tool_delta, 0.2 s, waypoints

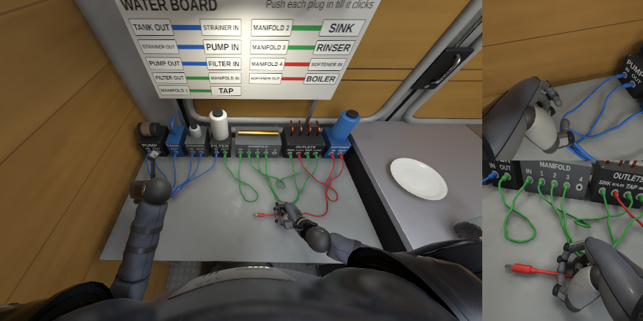R 150 704 215, -49 87 9, 19 0 98, 0, tips 20 37 107, 24 51 108, 6 45 63, -10 43 56, -22 41 51. L -339 558 285, -5 86 50, 99 0 10, 13, tips 18 -27 106, 17 -67 107, 6 -43 74, -10 -41 66, -21 -40 59. Base. Head -6 54. Camera 703, 0 81 58, 100 0 0

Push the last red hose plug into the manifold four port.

R500501500500500500500t498503497i496500498m500499503r500499502l500500500 L500500500500500500501t499500500i500500500m500500500r500500500l500500500 B500500500 E500500
